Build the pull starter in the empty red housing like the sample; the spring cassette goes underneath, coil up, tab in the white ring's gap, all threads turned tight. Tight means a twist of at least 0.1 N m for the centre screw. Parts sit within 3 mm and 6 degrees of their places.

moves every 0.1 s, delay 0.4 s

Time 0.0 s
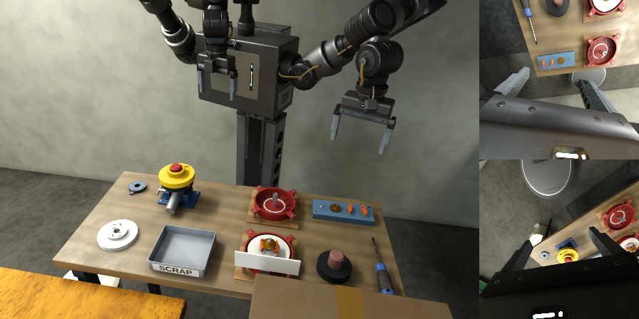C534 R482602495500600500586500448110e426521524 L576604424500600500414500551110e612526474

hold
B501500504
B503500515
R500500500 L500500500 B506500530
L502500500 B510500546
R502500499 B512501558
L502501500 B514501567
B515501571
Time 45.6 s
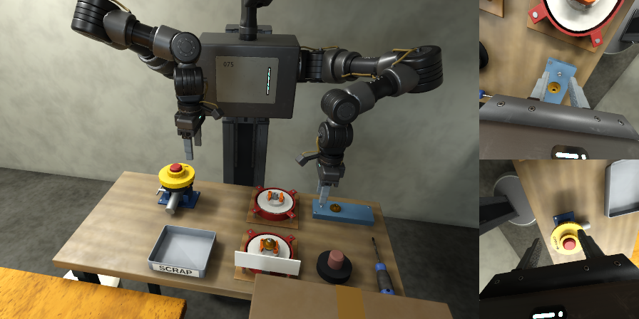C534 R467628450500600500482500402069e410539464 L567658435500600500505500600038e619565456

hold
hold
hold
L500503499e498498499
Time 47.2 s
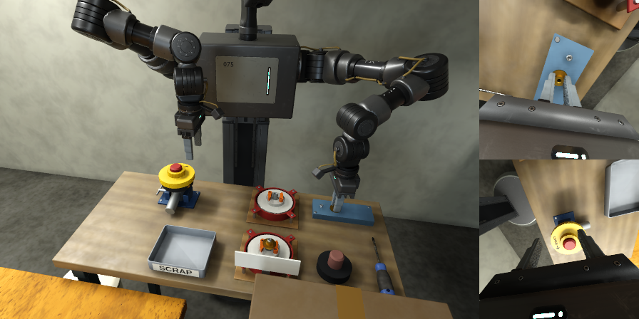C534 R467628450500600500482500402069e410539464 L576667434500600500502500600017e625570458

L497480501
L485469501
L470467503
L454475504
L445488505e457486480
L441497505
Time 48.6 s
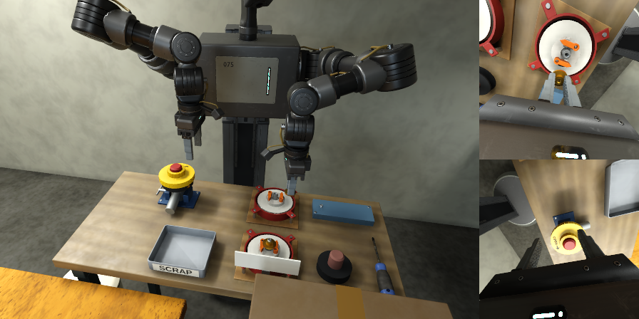C534 R467628450500600500482500402069e410539464 L538654437500600500502500600017e593561446

hold
hold
hold
L501502501
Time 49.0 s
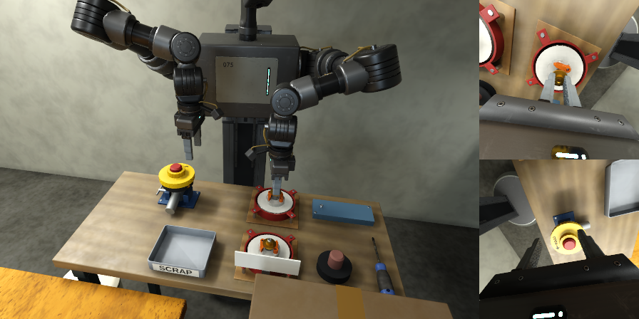C534 R467628450500600500482500402069e410539464 L529655438500600500502500600017e585561445

L501504502
L501506502
L500505501
L500503500
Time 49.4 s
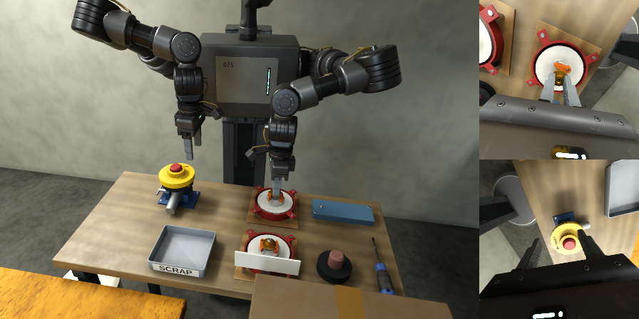C534 R467628450500600500482500402069e410539464 L529655438500600500502500600017e585561445

hold
L501501500
hold
hold
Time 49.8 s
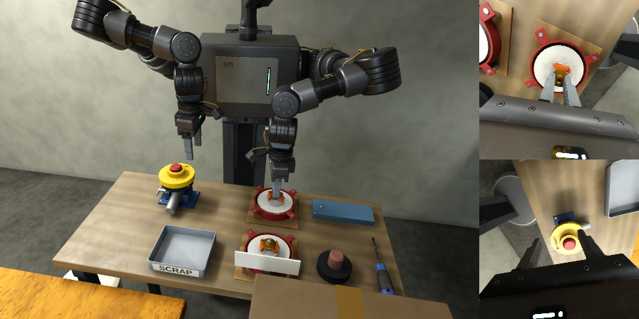C534 R467628450500600500481500402069e410539464 L530657438500600500502500600017e585563444

L501501500500500500511
hold
hold
hold
L503497500500498500500
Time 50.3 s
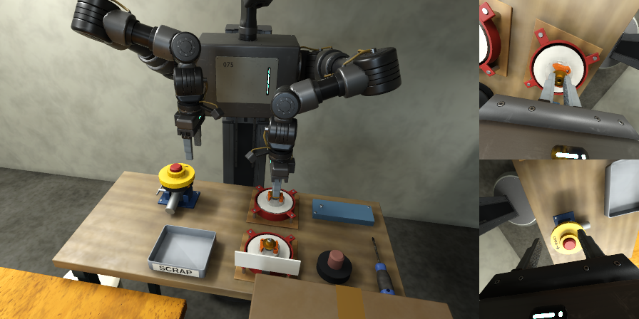C534 R467628450500600500481500402069e410539464 L530657438500600500502500600017e585563444

L507489500500494500500
L519488498500484500500
L536495497500470500500
L551506496500458500500
L558513496500453500500e553511513
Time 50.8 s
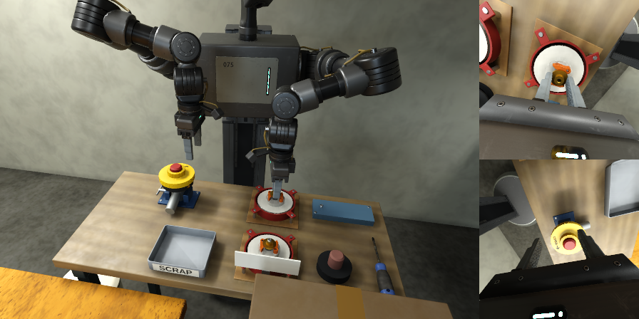C534 R467628450500600500482500402069e410539464 L530657438500600500501500600028e586563444

L558516495501453500500
L553517496500456500500
L541517497500465500500
L526517498500479500500
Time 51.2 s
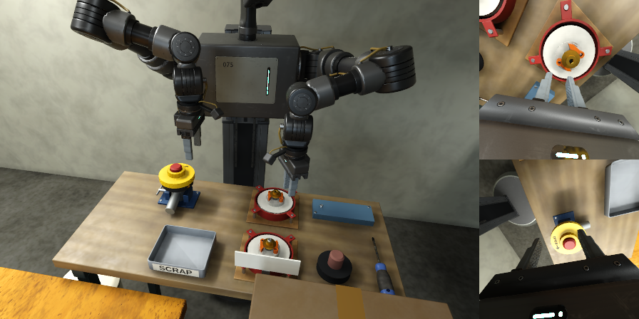C534 R467628450500600500481500402069e410539464 L542655437500600500466500594028e598563447

L512513499500490500500
hold
hold
hold
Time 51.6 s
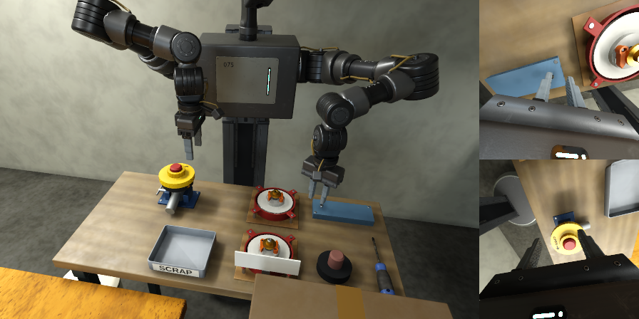C534 R467628450500600500482500402069e410539464 L563661436500600500419500559028e617569453

L500500500
hold
L500505500
L499508501500500499472
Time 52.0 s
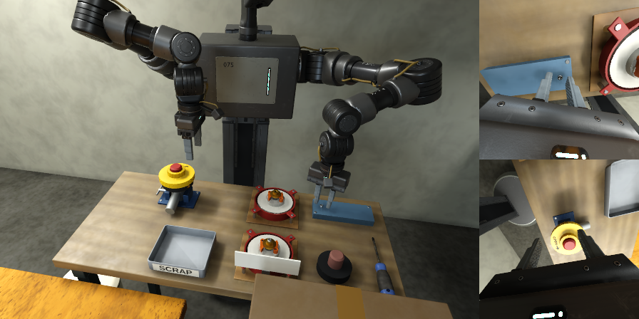C534 R467628450500600500481500402069e410539464 L566665436500600500414500551028e619572454

L499507501
L499503500500500500500
L500501500
hold
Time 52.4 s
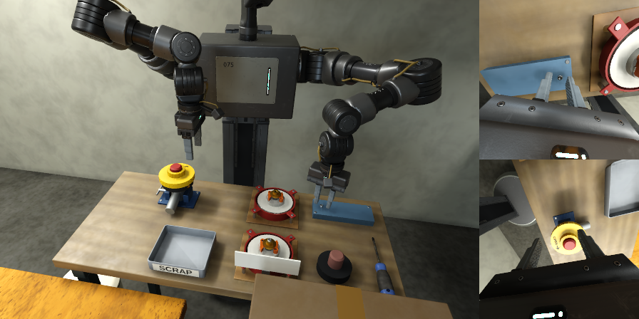C534 R467628450500600500482500402069e410539464 L566665436500600500414500551028e619572454

hold
hold
hold
L500489501
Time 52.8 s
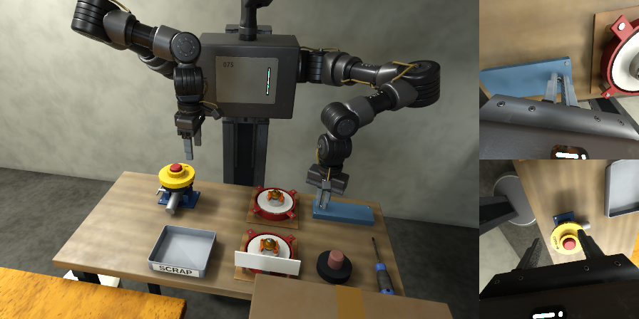C534 R467628450500600500482500402069e410539464 L566667436500600500414500552010e618573453

L499476501
L491459500500499500500e492463505
L480452502500497500500e480453503
L461461503500495500500e465462495
L446477504501493500500e453480486
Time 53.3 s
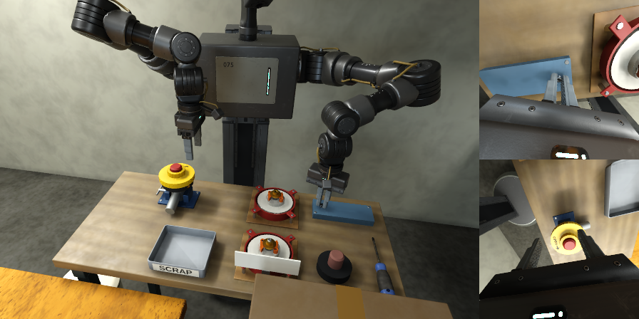C534 R467628450500600500482500402069e410539464 L566665436500600500414500551010e619573454

L437492504501492500500e444492481
L437498504500492500500
L447501504500493500500
L461501503500494500500
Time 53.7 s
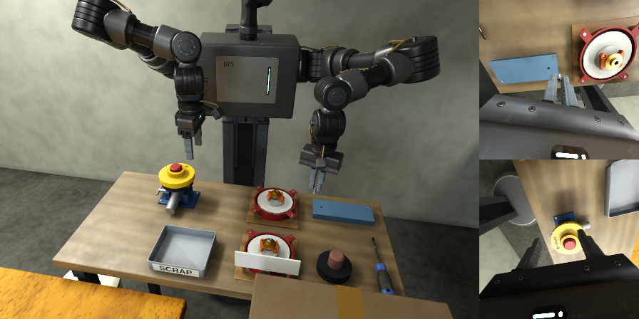C534 R467628450500600500481500402069e410539464 L556649437500600499412500547010e612558454

L479503502
L493504501
L500503500
hold
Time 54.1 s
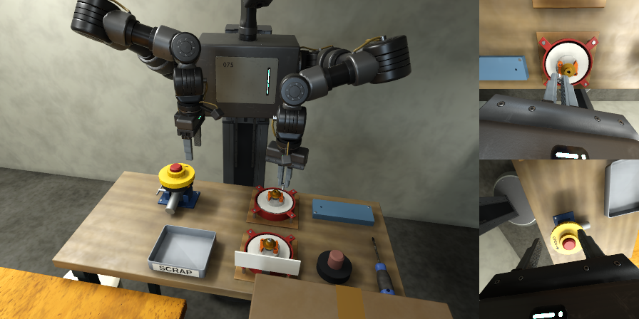C534 R467628450500600500482500402069e410539464 L533648438501600500407501538010e591556447

hold
hold
L500503500
L500507500
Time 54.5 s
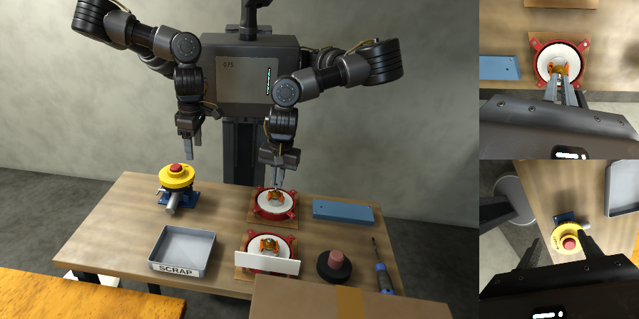C534 R467628450500600500482500402069e410539464 L530649438500600500407500536010e585557446

L500509500
L500509500
L500509501
L500508501
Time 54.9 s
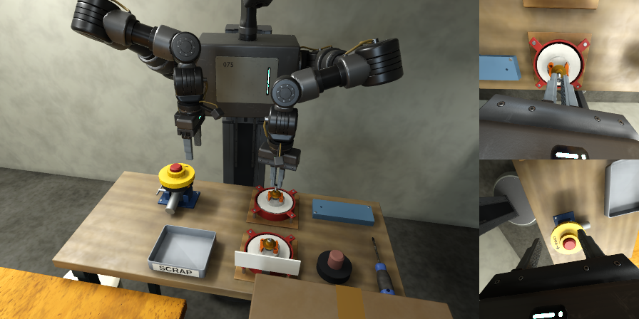C534 R467628450500600500482500402069e410539464 L529650438500600500407500536010e586558446

hold
L500502500500500501500
hold
hold
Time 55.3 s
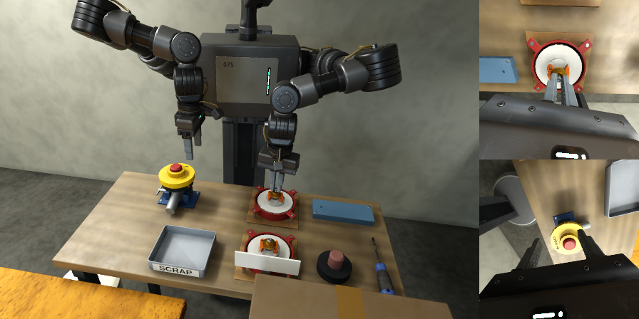C534 R467628450500600500481500402069e410539464 L529654438501600500407501536010e585560445

hold
L500501500500516500500
L500501500500532500500e498495501
L500501500500548500500
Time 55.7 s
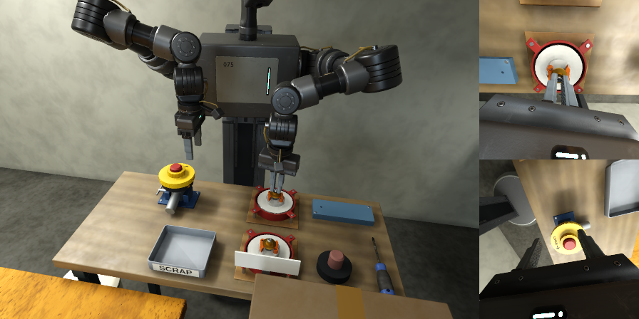C534 R467628450500600500482500402069e410539464 L529654438500600500407500536010e586561445

L500501500500555500500
L500501500500560500500e497493502
L500501500499560500500
L500501500499561500500e495490503
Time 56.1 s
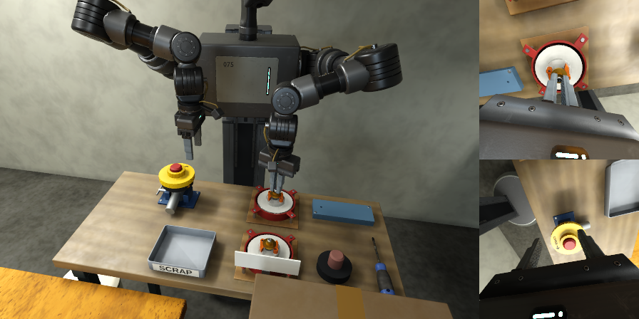C534 R467628450500600500481500402069e410539464 L529654438500600500420500560010e585560445

L500501500499560500500
L500501500500560500500
L500501500500561499500e495493502
L500501500500560499500
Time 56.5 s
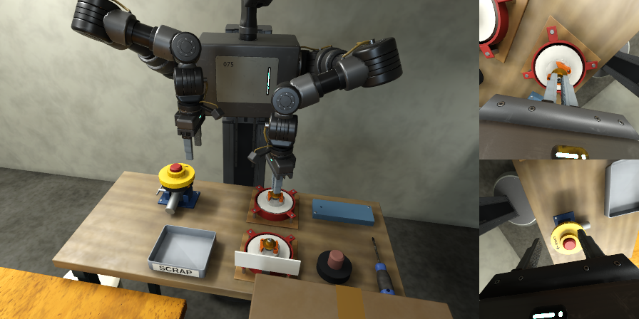C534 R467628450500600500482500402069e410539464 L529654438500600500487500599010e584558446

L500501500499561500500e495491503
L500501500500560500500
L500501500500560500500
L500501500500560500500e495492503
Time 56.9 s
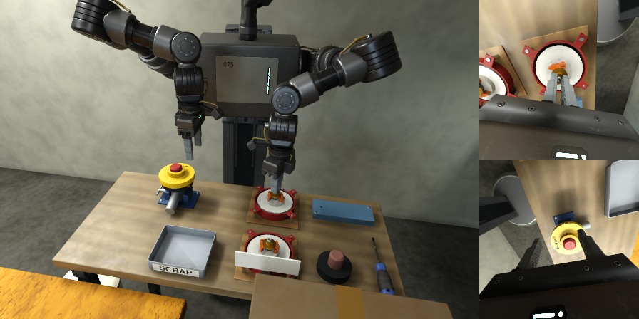C534 R467628450500600500482500402069e410539464 L529654438500600500564500577010e583555446

L500501500500560500500
L500501500499560500500
L500500500500561500500e496493503
L500500500500561500500
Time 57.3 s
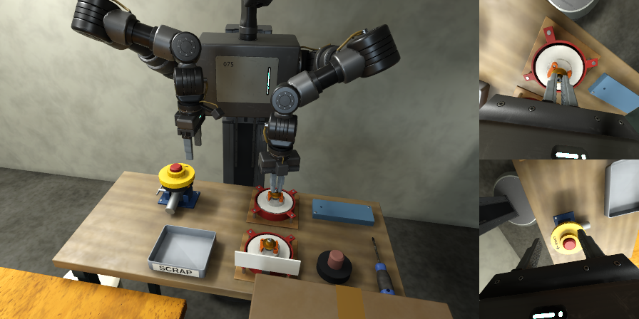C534 R467628450500600500482500402069e410539464 L529654438500600500600500505010e581551447

L500500500500560500500e494491504
L500500500500561500500
L500500500500561500500e501501500
L500500500500560500500
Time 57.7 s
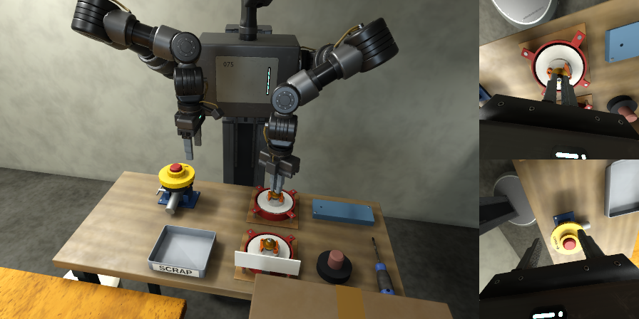C534 R467628450500600500482500402069e410539464 L530654438500600500572500431010e579548449

L500500500500559500500
L499500500500561500500e499499500
L500500500500561500500
L500500500500560500500
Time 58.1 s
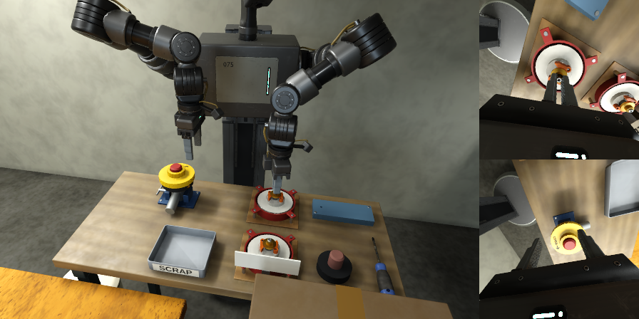C534 R467628450500600500481500402069e410539464 L530654438500600500498500400010e577546450

L500500500500558500500
L500500501500549500500
L500500501500537500500
L500500501500521500500
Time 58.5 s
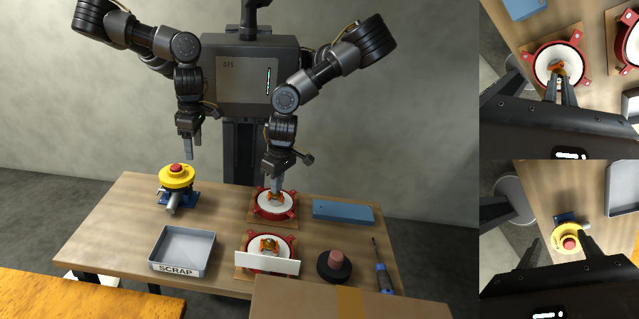C534 R467628450500600500481500402069e410539464 L530654438500600500426500433010e578546450

hold
hold
L500500501500500500500
hold
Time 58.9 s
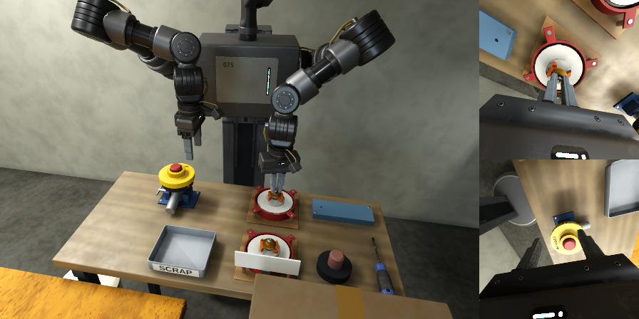C534 R467628450500600500482500402069e410539464 L530654438500600500401500488010e576545450

L500500501500499500510
L500500501500497500507
L500500501500484500500
L500500500500462500500
L500500499500445500500
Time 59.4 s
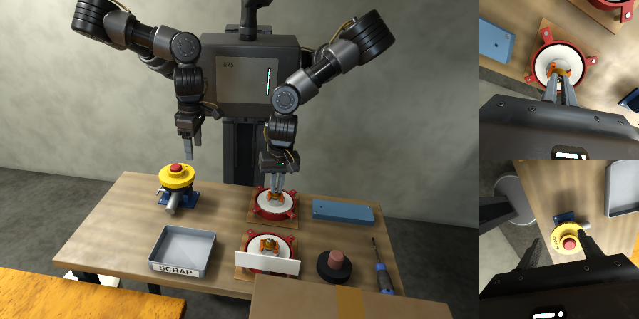C534 R467628450500600500482500402069e410539464 L530654438500600500400500491010e576544451

L500500499500437501500
L500500500500437501500
L500500500500436500500e505507497
L500499500500436500500
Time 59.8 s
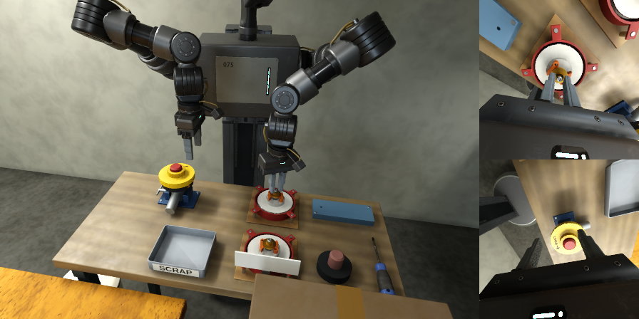C534 R467628450500600500482500402069e410539464 L529654438500600500409500459017e577545450

L500499500500437500500
L500500500500437500500e505507497
L500500500500437500500
L500500501500436500500
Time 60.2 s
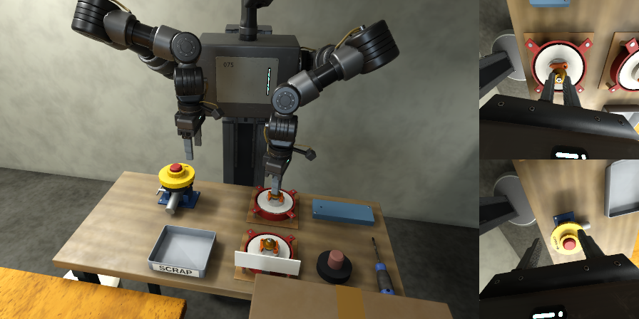C534 R467628450500600500482500402069e410539464 L530654438500600500471500404017e580549448

L500500501500437501500e506508497
L500500500500437501500
L500500500501436500500
L500500500501437500500e502507498
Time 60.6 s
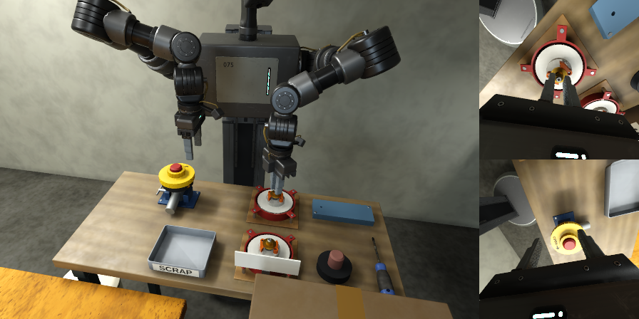C534 R467628450500600500481500402069e410539464 L529654438500600500554500416017e581552447

L500500500500436500500
L500500500500437500500
L500500501500436500500e502507498
L500500500500436500500
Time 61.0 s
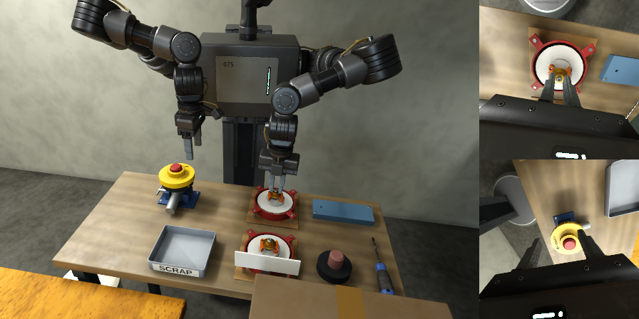C534 R467628450500600500482500402069e410539464 L530654438500600500599500487017e583556446

L500500500500436500500
L500500500501437500500
L500500500501437500500e502506498
L500500500500437500500
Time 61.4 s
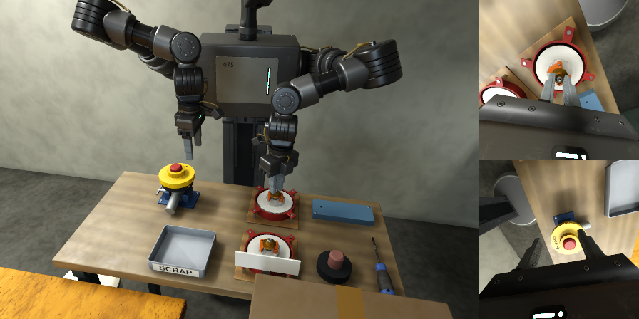C534 R467628450500600500482500402069e410539464 L529654438500600500574500567017e585559445

L500500500500436500500e498496501
L500500501500436500500e500496501
L500499500500436500500
L500500501500445500483e502504499
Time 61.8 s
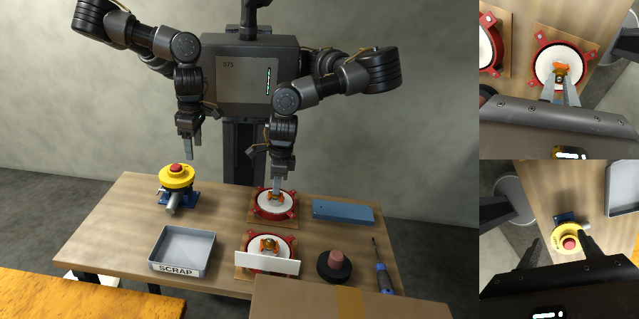C534 R467628450500600500481500402069e410539464 L529654438500600500498500600017e586562444

L500500500500458500500
L500500500500476500500
hold
L500500500500513500500
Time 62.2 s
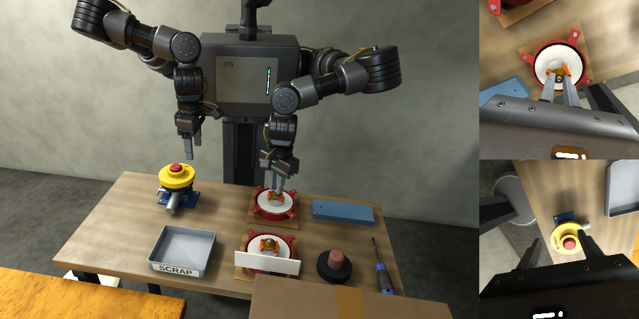C534 R467628450500600500482500402069e410539464 L529654438500600500422500563017e586562444

L500500500500538500500
L500500500500556500500e499492502
L500500500500562500500
L500499500500562500500
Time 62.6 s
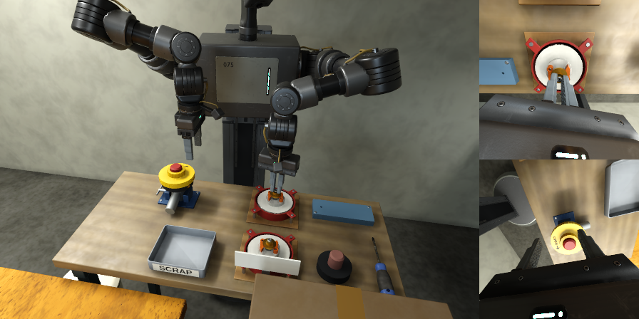C534 R467628450500600500482500402069e410539464 L530654438500600500408500539010e586563444

L500499500500563500500e498492502
L499499500500563500500
L499499500500563500500e496489503
L499499500500563500500
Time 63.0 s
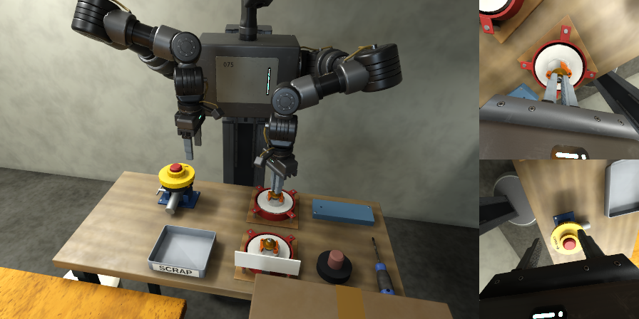C534 R467628450500600500482500402069e410539464 L530654438500600500458500591010e585561445

L500499500499563500500
L500499500499563500500e497491503
L500499500500563500500
L500499501500564500500
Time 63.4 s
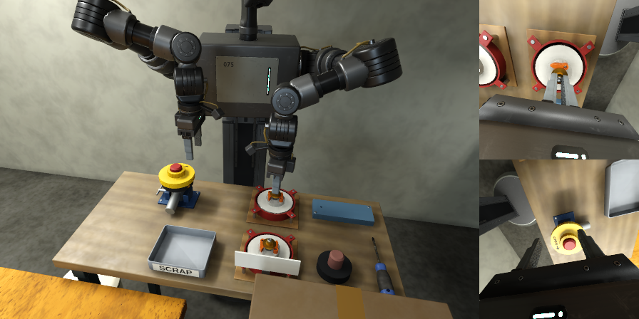C534 R467628450500600500482500402069e410539464 L530654438500600500540500592010e584558446

L500499501500563500500e496491503
L500499501500563500500
L500499501500563500500
L500499501500563500500e494490504
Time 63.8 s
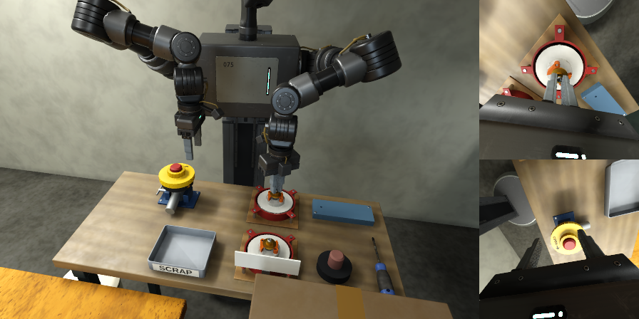C534 R467628450500600500482500402069e410539464 L530654438500600500596500529010e583554447

L500499501500563500500
L500499501499563500500
L500499500500563500500
L500499500500564500500e494491504
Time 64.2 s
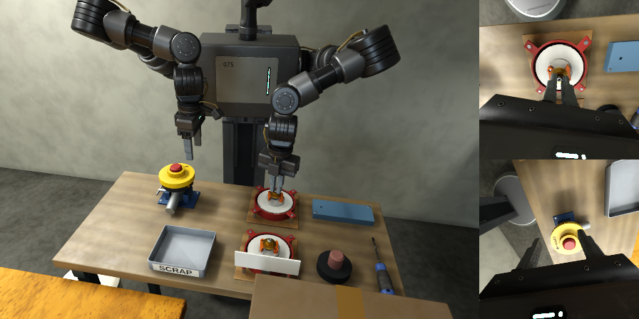C534 R467628450500600500481500402069e410539464 L529654438500600500585500447010e581552448

L500499500500563500500
L500499500499563500500e499497501
L500499500500563500500
L500499500500563500500
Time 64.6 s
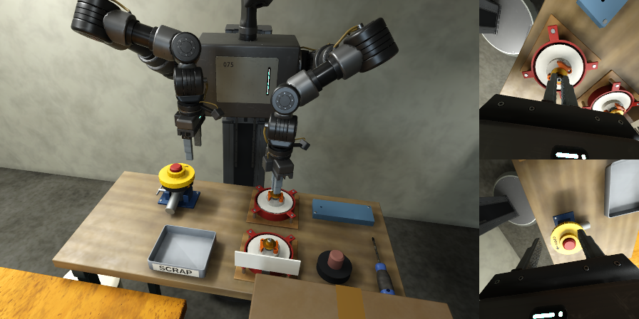C534 R467628450500600500482500402069e410539464 L529654438500600500514500401010e579548449

L500499500500563500500
L500499500499557500500
L500499500499544500500
L500499500500529500500
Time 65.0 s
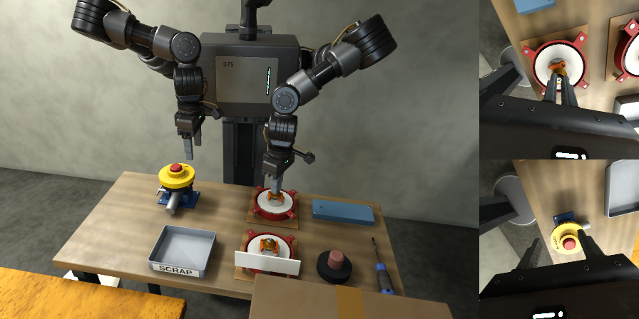C534 R467628450500600500482500402069e410539464 L529655438500600500435500424010e578547449

L500499500500514500500
hold
hold
hold
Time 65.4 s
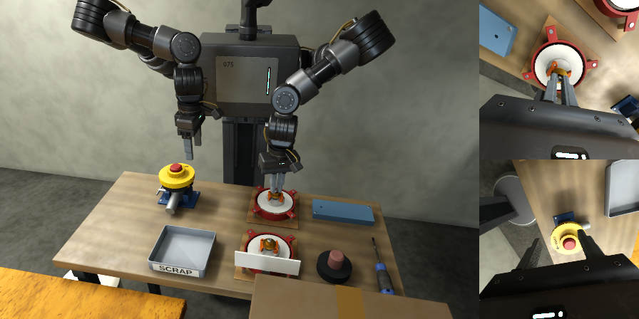C534 R467628450500600500482500402069e410539464 L529655438500600500401500484010e576545450

hold
L500498500
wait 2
L500498500500498500510
L500498500500493500507
L500498500500473500500
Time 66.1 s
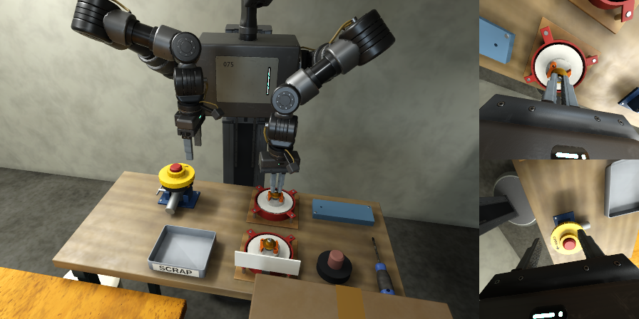C534 R467628450500600500482500402069e410539464 L529655438500600500400500492010e576544450

L500499500500452500500
L500500500500439500500e505507497
L500500500500437500500
L500500501500437500500
L500500501500437500500e505508497
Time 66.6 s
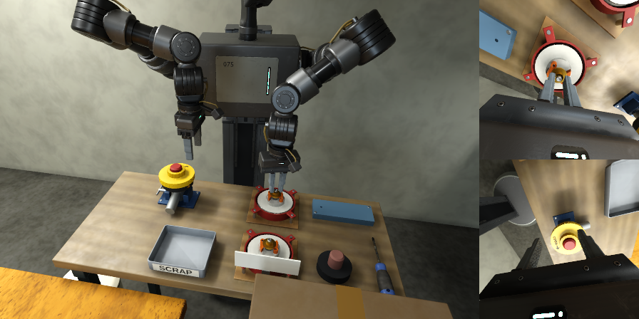C534 R467628450500600500481500402069e410539464 L529654438500600500402500478017e577545450

L500500500500436500500
L500500500500436500500
L500500500500437501500e505507497
L500500500500437501500
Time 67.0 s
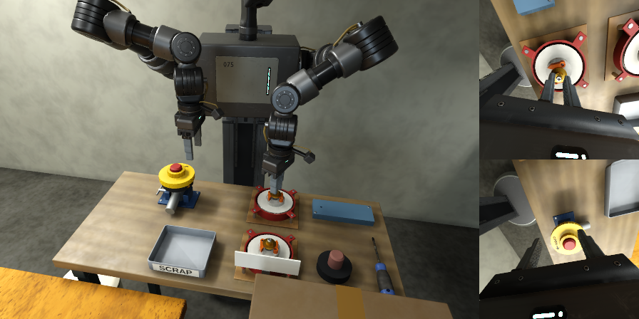C534 R467628450500600500482500402069e410539464 L529654438500600500451500413017e579548449

L500500500500437500500
L500500500501436500500
L500500500500436500500e503507498
L501500500500436500500
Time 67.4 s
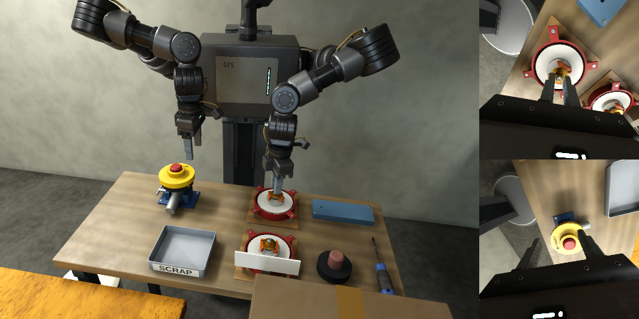C534 R467628450500600500481500402069e410539464 L529654438500600500535500406017e581551448

L500500501500437500500
L500500501501437500500e503508497
L500500500500437500500
L500500500500436500500
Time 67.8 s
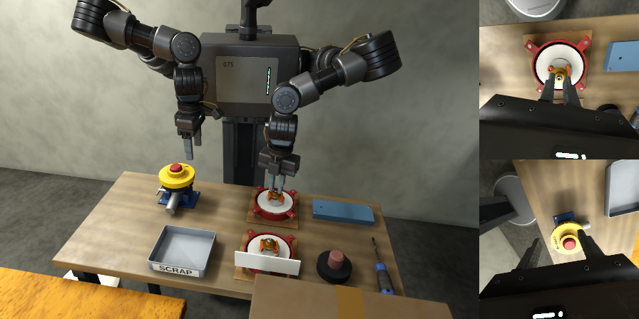C534 R467628450500600500482500402069e410539464 L529654438500600500594500466017e583554447

L500500500500436500500e503507498
L500500500500436500500
L500500500500437500500
L500500500500437500500e503507498
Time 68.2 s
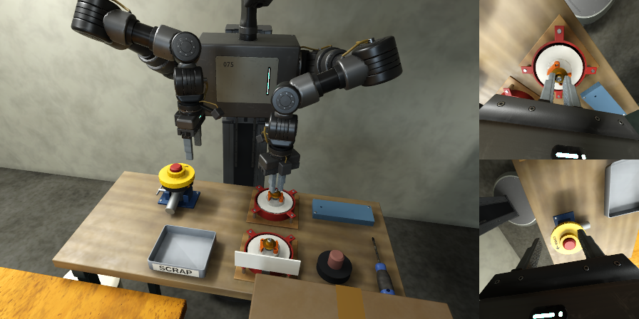C534 R467628450500600500481500402069e410539464 L530654438500600500587500549017e584557446

L500500500500437501500
L500500500501436500500e500499500
L500500501501437500500e498495501
L499499500500439500483
